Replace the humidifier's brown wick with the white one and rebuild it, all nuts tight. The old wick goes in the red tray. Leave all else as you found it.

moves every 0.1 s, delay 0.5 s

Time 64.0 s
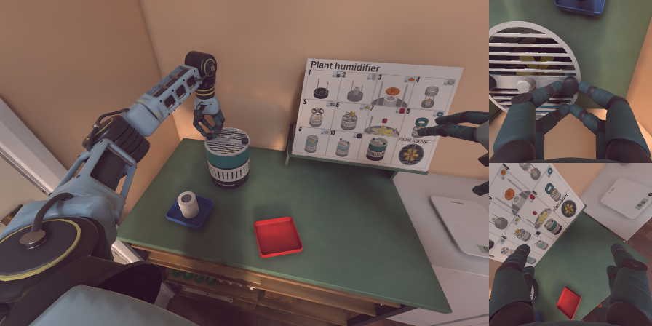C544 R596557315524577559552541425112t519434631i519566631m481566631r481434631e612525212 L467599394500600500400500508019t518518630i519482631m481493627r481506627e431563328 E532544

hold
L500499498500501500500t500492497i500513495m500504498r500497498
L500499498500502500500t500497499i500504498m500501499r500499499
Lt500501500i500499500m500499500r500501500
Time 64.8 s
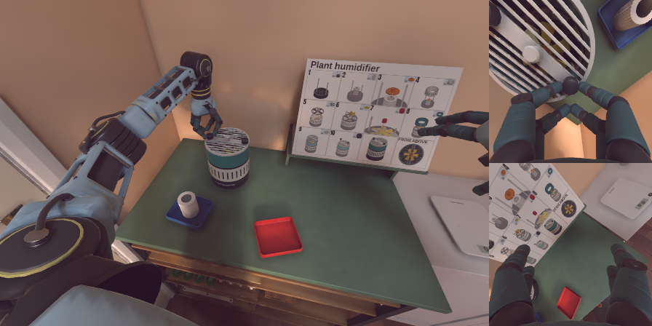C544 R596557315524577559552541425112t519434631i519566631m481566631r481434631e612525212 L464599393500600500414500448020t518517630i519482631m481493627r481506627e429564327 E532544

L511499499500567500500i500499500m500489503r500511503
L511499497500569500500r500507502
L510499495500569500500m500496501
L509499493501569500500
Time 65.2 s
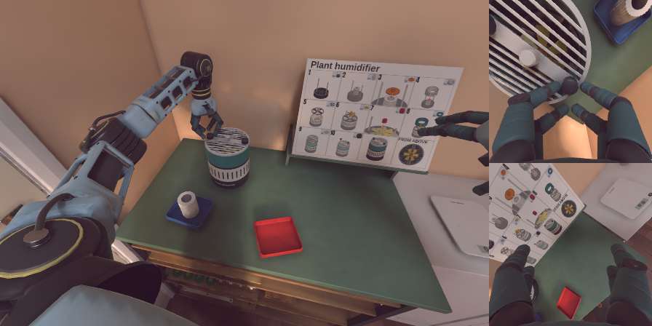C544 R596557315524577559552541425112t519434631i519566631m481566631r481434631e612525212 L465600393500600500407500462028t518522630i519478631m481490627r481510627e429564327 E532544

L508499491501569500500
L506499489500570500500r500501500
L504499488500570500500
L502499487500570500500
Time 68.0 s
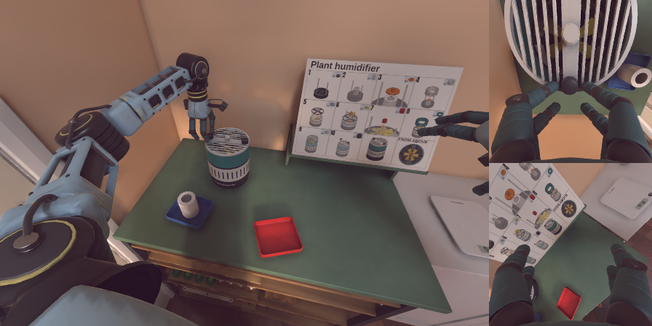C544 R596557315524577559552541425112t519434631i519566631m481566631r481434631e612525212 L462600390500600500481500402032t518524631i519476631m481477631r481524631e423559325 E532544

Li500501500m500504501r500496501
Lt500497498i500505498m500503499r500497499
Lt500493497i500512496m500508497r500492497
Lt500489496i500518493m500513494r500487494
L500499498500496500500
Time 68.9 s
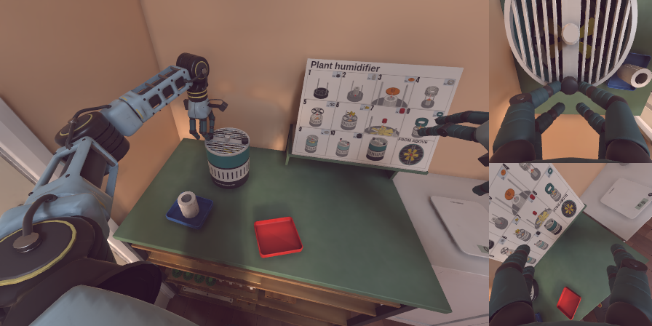C544 R596557315524577559552541425112t519434631i519566631m481566631r481434631e612525212 L462600390500600500481500402020t518517631i519480631m481485630r481515630e423559325 E532544

L506499489500430500500t501491497i500516495m500501500r500499500
L508499491500429500500t501492497i500515495m500500501r500500501
L509499493500430500500i500514495m500499500r500501500
L510499495500430500500t500493497i500513495m500499500r500501500e505499502
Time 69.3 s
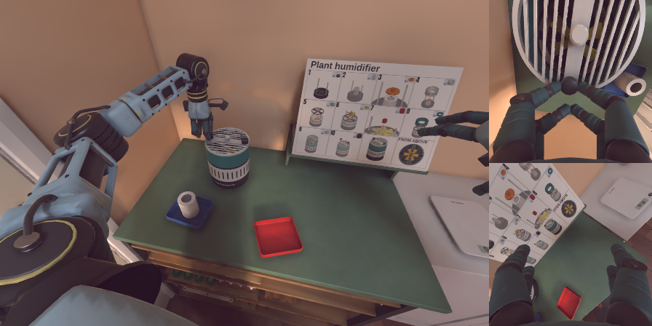C544 R596557315524577559552541425112t519434631i519566631m481566631r481434631e612525212 L462600389500600500505500400019t518516631i519481631m481494627r481507627e422559325 E532544

L511499497500430500500t500494498i500512496m500498500r500502500
L511499499500429500500t500493498m500499500r500501500
L511499501500429499500t500490497i500516494m500503499r500497499
L510499503500430500500t500489496i500517494m500505498r500495498
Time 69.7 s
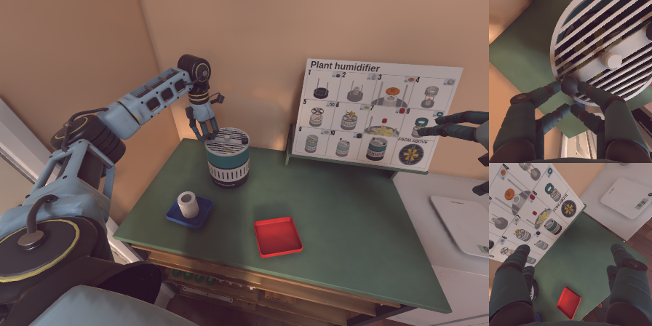C544 R596557315524577559552541425112t519434631i519566631m481566631r481434631e612525212 L464600385499600500577500436019t519516631i519481631m481493627r481507627e420560324 E532544

L508499505500430500500m500505498r500495498
L507499507500430500500m500503499r500497499
L504499508500429500500i500516494m500502499r500498499
L503499509500430500500t500490497i500515495m500501500r500499500
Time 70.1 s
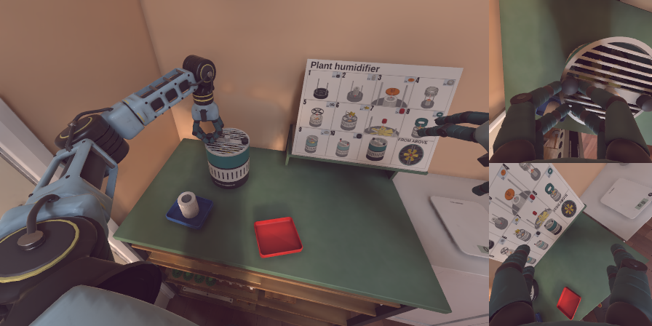C544 R596558315524577559552541425112t519434631i519566631m481566631r481434631e612525212 L468600385500600499599501515019t519517631i519481631m481491628r481509628e422560325 E532544

L500499509500430500500t500491497i500514495
L498499508500430501500
L496499508501429501500i501513495m500500499r500500499
L494499507500429501500t500492497i501512496m500499500r500501500
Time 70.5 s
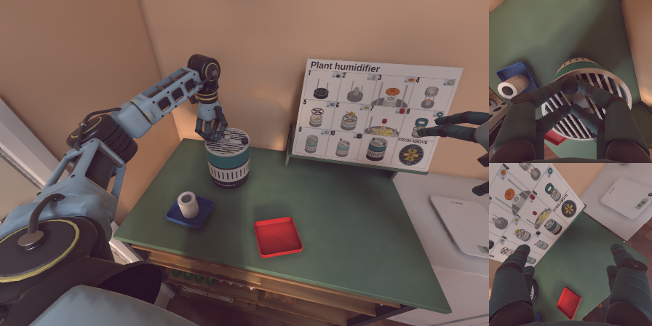C544 R596558315524577559552541425112t519434631i519566631m481566631r481434631e612525212 L471600387500600499554500584019t519516631i519481631m481494627r481507627e426561326 E532544

L492499505501430500500i501512496
L490499503500430500500t500490497i501514495m500502500r500498500
L490499501501430500500t500488496i501516494m500504498r500496498
L489500499500430500500i501517494
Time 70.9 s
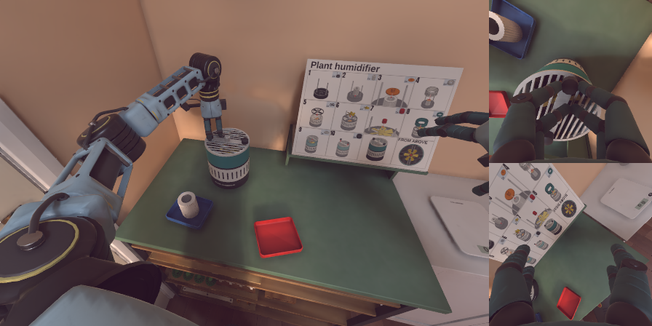C544 R596557315524577559552541425112t519434631i519566631m481566631r481434631e612525212 L471600391501600499473501596019t519517631i519481631m481493627r481507627e430562328 E532544

L489500497500430500500t500489496i501516494r500497499
L490499495500433500500i501515494m500502499r500498499
L493499495500453500500
L497500496500476500500
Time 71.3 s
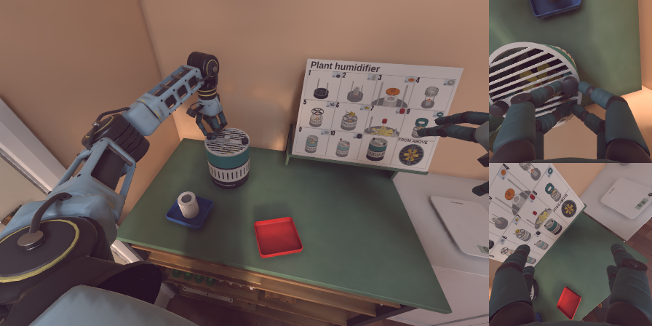C544 R596557315524577559552541425112t519434631i519566631m481566631r481434631e612525211 L468600393500600500410500544019t518517631i519482631m481492627r481508627e431562328 E532544

hold
Li501517494r500497499
hold
Lt500492497i501513495
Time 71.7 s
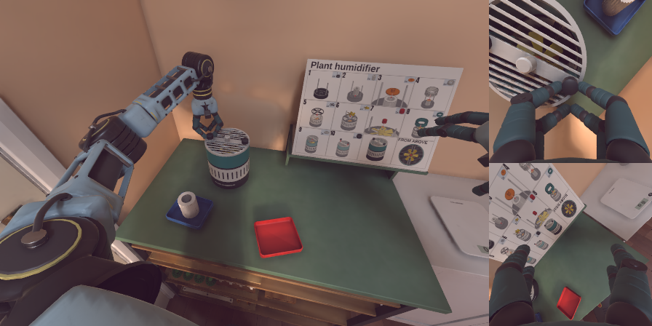C544 R596557315524577559552541425112t519434631i519566631m481566631r481434631e612525212 L465600393500600500407500463019t518517631i519481631m481494627r481507627e429563327 E532544

Lt500497499i500504499m500501500r500499500
Lt500501500i500499500m500499500r500501500
L501499499500501500500t500503500i500497500m500497500r500503500
L501499499500506500500t500505500i500495500m500495500r500505500
L504499500500524500500t500507500i500494500m500489502r500511502
L507499501501544500500t500505500i500498500m500488503r500512503
L510499501501560500500m500489503r500510503
L511499500500567500500t501500500r500507502
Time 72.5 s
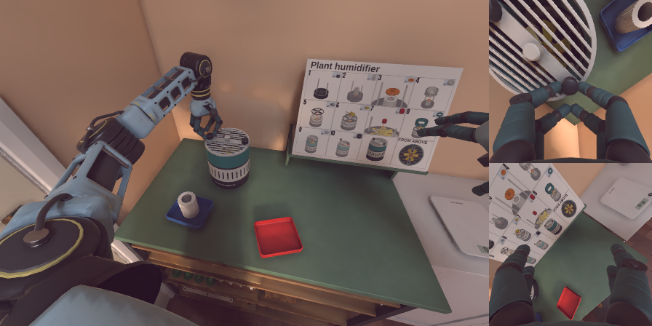C544 R596558315524577559552541425112t519434631i519566631m481566631r481434631e612525212 L464600393500600500417500444021t518517631i519480631m481493627r481507627e429563327 E532544

L511499497500570500500m500496501
L510499495500571500500r500503501
L509499493501571500500m500498501
L508499491501570500500
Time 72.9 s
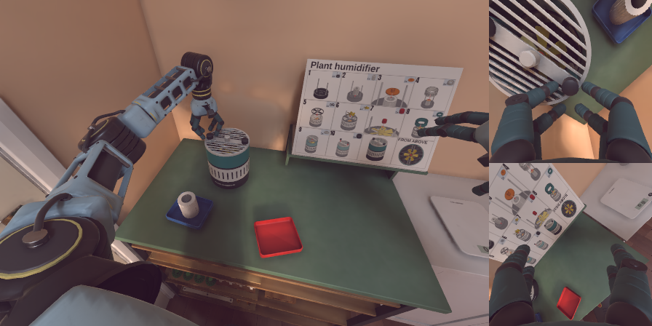C544 R596558315524577559552541425112t519434631i519566631m481566631r481434631e612525212 L465600393500600500406500465033t518524631i519475631m481484629r481516629e429563327 E532544

L506498490501570500500
L504499488500570500500
L502499488500570500500
L500499487500570500500
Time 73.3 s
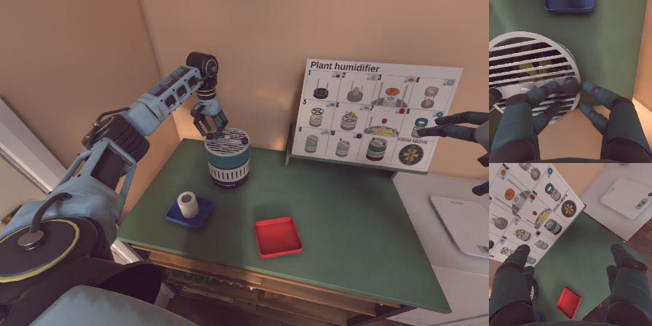C544 R596558315524577559552541425112t519434631i519566631m481566631r481434631e612525212 L469600393500600500411500545032t519524631i519476631m481477630r481523631e431562328 E532544

L497499488500570500500
L495499488500570500500
L493499490500570500500
L492499491500570500500
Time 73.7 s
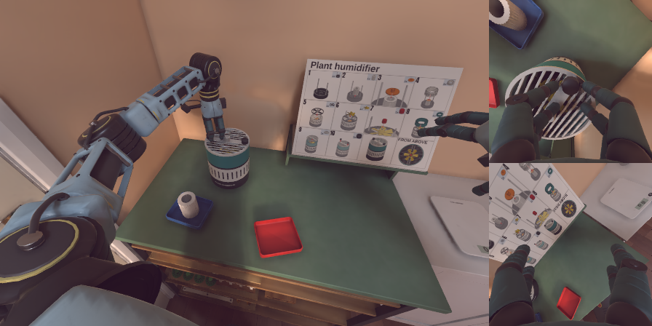C544 R596557315524577559552541425112t519434631i519566631m481566631r481434631e612525212 L471600390500600500475500597032t519524631i519476631m481476631r481524631e429561328 E532544

L490500493500570500500
L490500495500570500500
L489499498500570500500
L489499500500570500500
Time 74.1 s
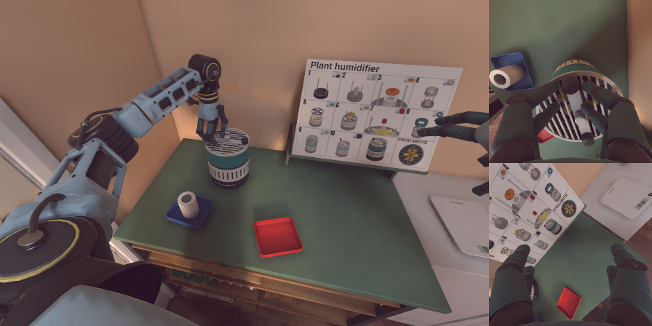C544 R596558315524577559552541425112t519434631i519566631m481566631r481434631e612525212 L470600387500600500556500583032t519524631i519476631m481476631r481524631e426561326 E532544

L489499503500570500500
L490499505500570500500
L492499506500570500500
L494499508500570500500
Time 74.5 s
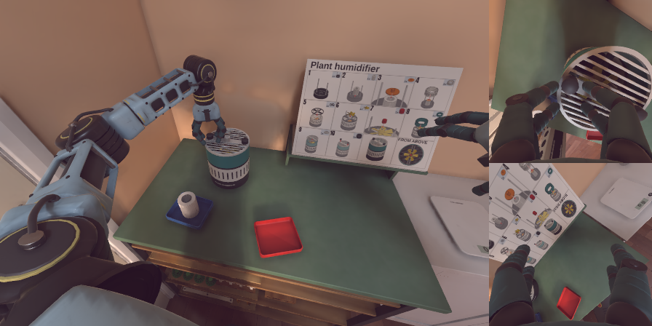C544 R596558315524577559552541425112t519434631i519566631m481566631r481434631e612525212 L467600385500600500599500513032t519524631i519476631m481476631r481524631e422560325 E532544

L497499509500571500500
L498499509500567500500
L499499506501547500500
L500499502501524500500
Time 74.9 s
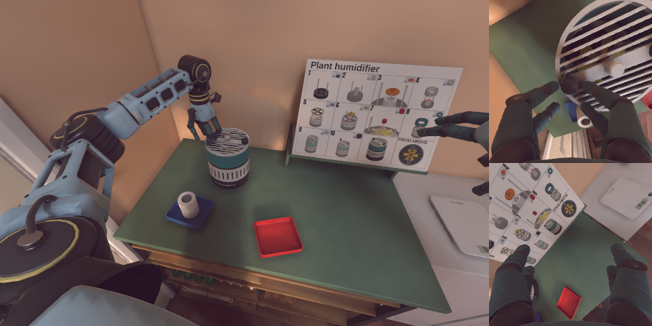C544 R596557315524577559552541425112t519434631i519566631m481566631r481434631e612525212 L464600386500600500576500435032t519524631i519476631m481476631r481524631e420560324 E532544

hold
hold
hold
Lt500496500i500505500m500505500r500495500
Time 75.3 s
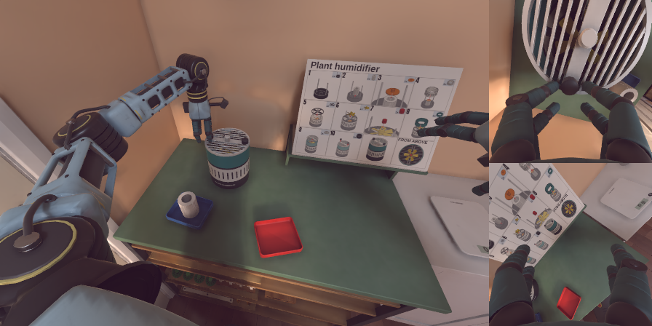C544 R596558315524577559552541425112t519434631i519566631m481566631r481434631e612525212 L462600389500600499502499400032t519524631i519476631m481476631r481524631e422559325 E532544

hold
Lt500496500i500505500m500505500r500495500
Lt500496500i500505500m500505500r500495500
Lt500496500i500500499m500504500
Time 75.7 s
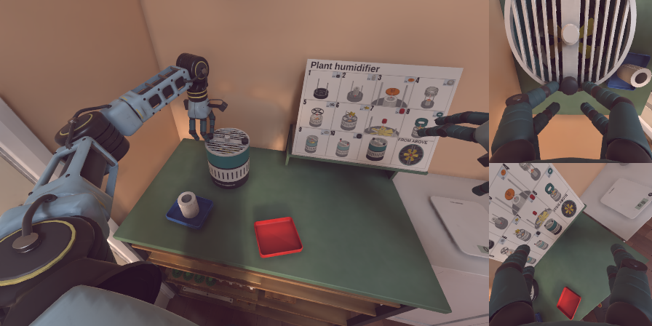C544 R596557315524577559552541425112t519434631i519566631m481566631r481434631e612525212 L462600390500600500481500402032t519524631i519476631m481476631r481524631e423559325 E532544

Lt500499499i500505498m500504498r500496498
Lt500496498i500511496m500509496r500491496
Lt500492497i500517494m500514494r500486494
L500499498500496500500i500517494
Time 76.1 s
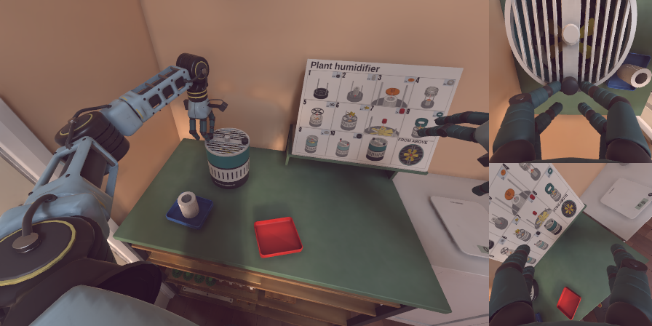C544 R596558315524577559552541425112t519434631i519566631m481566631r481434631e612525212 L462600390500600500481500402024t519520631i519480631m481481631r481519631e423559325 E532544

L500498494500477500500t500491497i500517494m500508497r500492497
L500498490500454500500
L502498488500438500500
L504498488500432500500
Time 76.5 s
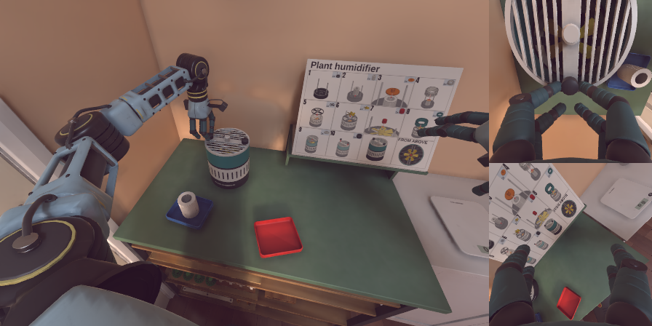C544 R596558315524577559552541425112t519434631i519566631m481566631r481434631e612525212 L462600390500600500481500402020t519517630i519481631m481488629r481512629e423559325 E532544

L506498489500430500500
L508498490500430500500
L510498492500430500500
L511499494500430500500
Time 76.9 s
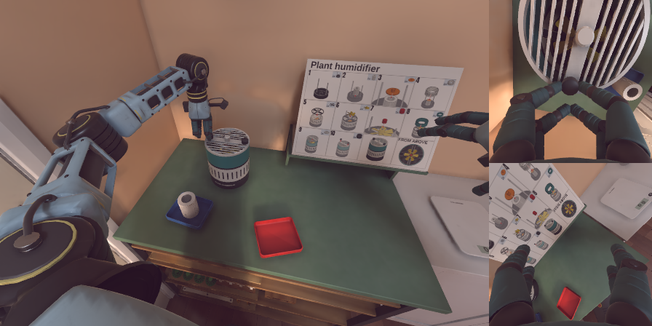C544 R596558315524577559552541425112t519434631i519566631m481566631r481434631e612525211 L462600388500600500514500401019t519517630i519482631m481494627r481506627e422559325 E532544

L511498496500429500500
L511498498500429500500
L511498501500430500500
L510498503501430500500
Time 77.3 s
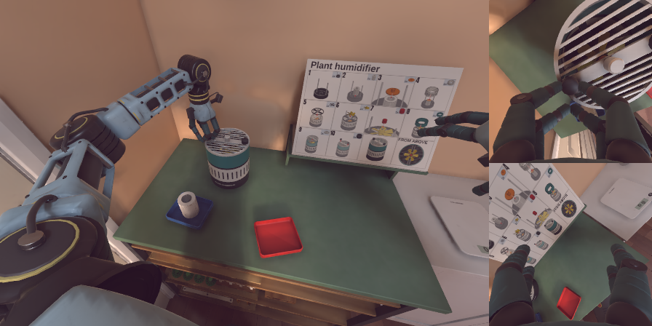C544 R596557315524577559552541425112t519434631i519566631m481566631r481434631e612525211 L464600385500600500583500444019t519517630i519482631m481494627r481506627e420560324 E532544

L509498505501430500500
L507499507501430500500
L505498508500430500500
L503498509500430500500
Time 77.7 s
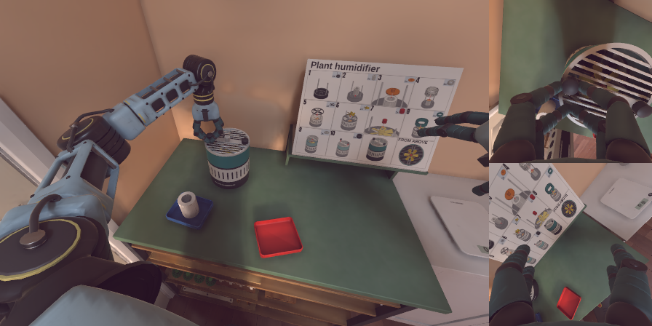C544 R596558315524577559552541425112t519434631i519566631m481566631r481434631e612525212 L468600385500600499597500525019t519517630i519482631m481494627r481506627e422561325 E532544

L501498509500429500500
L498498509501429500500
L496498508501430501500
L494499507500430501500
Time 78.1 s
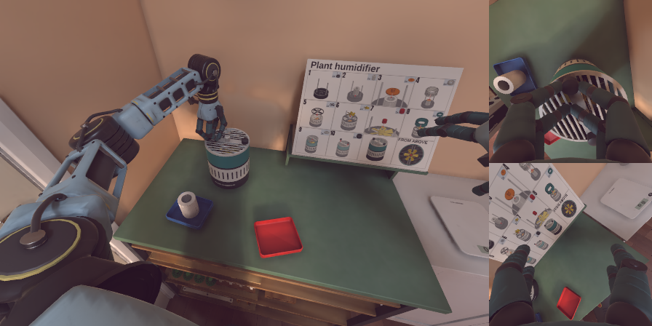C544 R596557315524577559552541425112t519434631i519566631m481566631r481434631e612525212 L471600387500600500546500589019t519517630i519482631m481494627r481506627e426562326 E532544

L492498505500430500500
L491498504500430500500
L489498501500430500500
L489498499500430501500
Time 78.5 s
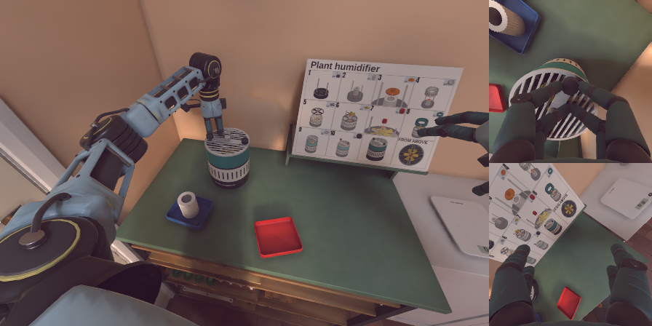C544 R596558315524577559552541425112t519434631i519566631m481566631r481434631e612525211 L471600391501600500463500593019t519517630i519482631m481494627r481506627e430562328 E532544

L489498497500430501500
L490498495500434501500e494500498
L493498495500453500500
hold
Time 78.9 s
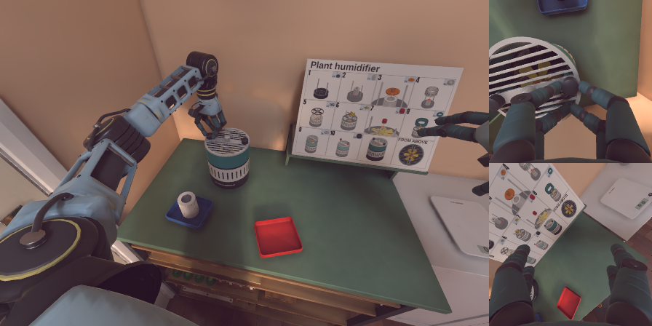C544 R596558315524577559552541425112t519434631i519566631m481566631r481434631e612525211 L468600393500600500406500534019t519517630i519482631m481494627r481506627e431563328 E532544

L499498497500492500500
hold
hold
hold
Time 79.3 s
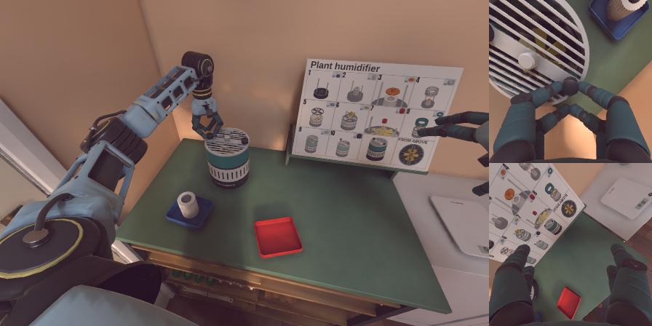C544 R596557315524577559552541425112t519434631i519566631m481566631r481434631e612525211 L464599393500600500411500455019t519517630i519482631m481494627r481506627e430563327 E532544

L500498498500501500500t500493498i500512496m500504499r500497499
Lt500498500i500504499m500501500r500499500
L500499498500502500500t500501500i500499500m500499500r500501500
L500499498500505500500t500503500i500497500m500497500r500503500
L503499500500525500500t500505500i500496500m500495500r500505500
L507499501500547500500t500506500i500495500m500489502r500512502
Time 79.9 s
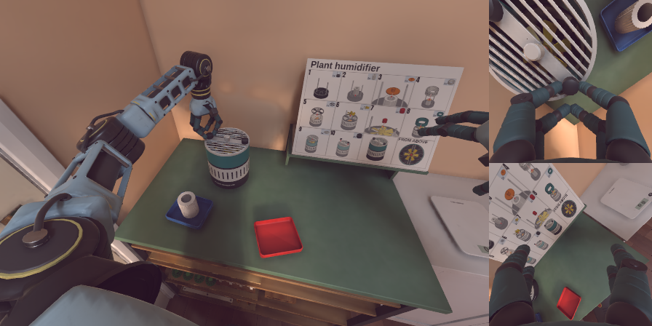C544 R596557315524577559552541425112t519434631i519566631m481566631r481434631e612525211 L464599393500600500417500444019t519517630i519482631m481494627r481506627e429563327 E532544

L511499501500565500500t500503501m500488503r500512503
L512499500500572500500i500499500m500489503r500511503
L512499497500574500500
L510499494500574500500m500496501r500504501
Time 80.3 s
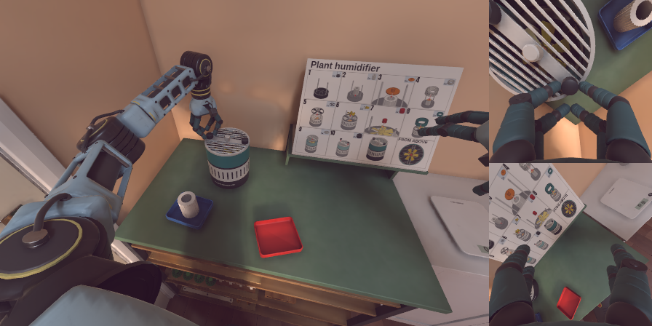C544 R596557315524577559552541425112t519434631i519566631m481566631r481434631e612525212 L464599393500600500415500448024t519519630i519479631m481492627r481508627e429563327 E532544

L509499492500574499500
L508498490500574499500t500501500
L506499489500574499500m500499500r500501500
L504499487501574500500
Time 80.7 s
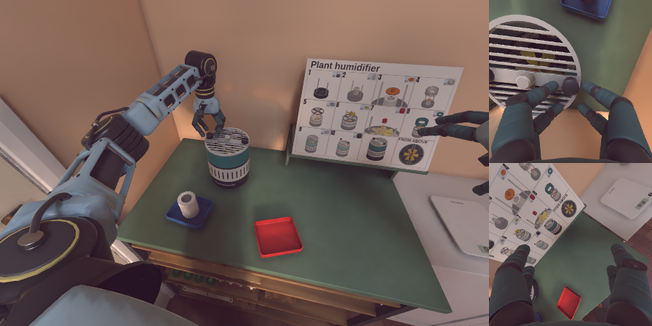C544 R596557315524577559552541425112t519434631i519566631m481566631r481434631e612525212 L467599394500600500402500520032t519524631i519475631m481479630r481521630e431562328 E532544

L501499487501574500500
L498499487500574500500
L495499488500574500500
L493499489500574500500
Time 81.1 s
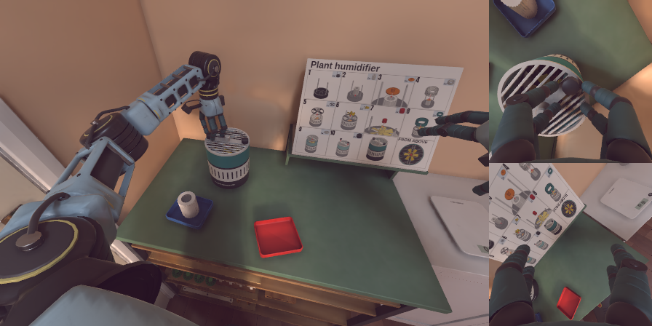C544 R596557315524577559552541425112t519434631i519566631m481566631r481434631e612525212 L471599391500600500454500589032t519524631i519476631m481477631r481523631e431561328 E532544

L491499490500574500500
L490499492500574500500
L489499495499574500500
L489499497500570500500
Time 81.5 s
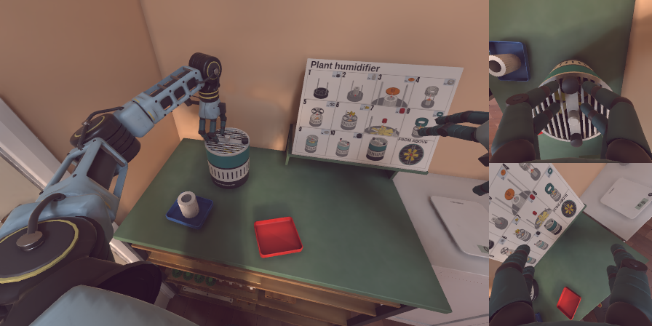C544 R596557315524577559552541425112t519434631i519566631m481566631r481434631e612525212 L471599388500600500540500592033t519524631i519476631m481476631r481524631e427561327 E532544

L492499499500549500500
L496499499500526500500
hold
hold
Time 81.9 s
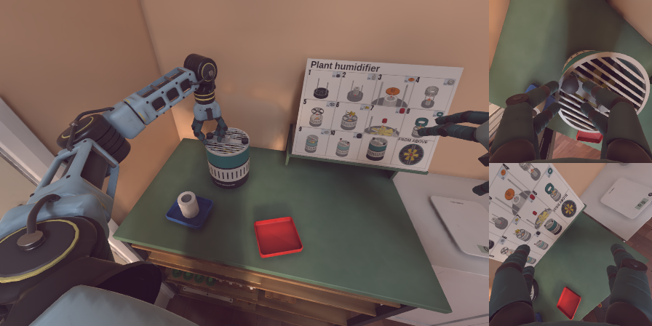C544 R596557315524577559552541425112t519434631i519566631m481566631r481434631e612525212 L468599385500600500597500526033t519524631i519476631m481476631r481524631e423560325 E532544

hold
Lt500494500i500506500m500505500r500496500
hold
Lt500494500r500496500
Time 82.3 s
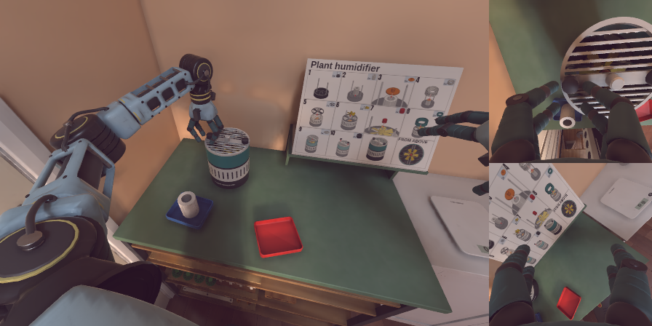C544 R596557315524577559552541425112t519434631i519566631m481566631r481434631e612525212 L465599385500600500596500472033t519524631i519476631m481476631r481524631e421560324 E532544

Lt500496500m500505500r500496500
Li500500499r500496500
Lt500496499i500507498m500504499r500496499
Lt500492497i500514496m500509497r500491497
Lt500489495i500519493m500513494r500487494
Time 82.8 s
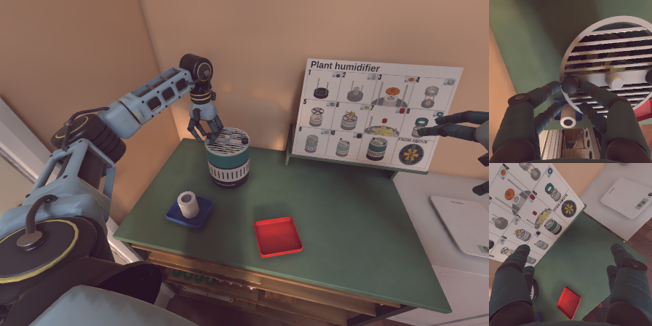C544 R596557315524577559552541425112t519434631i519566631m481566631r481434631e612525212 L465599385500600499596500471025t519520631i519479631m481479631r481521631e421560324 E532544

L501499498500496500500r500489495
L504499498500475500500t500488496i500519493m500508497r500492497
L508499498500451500500
L511499500500434500500
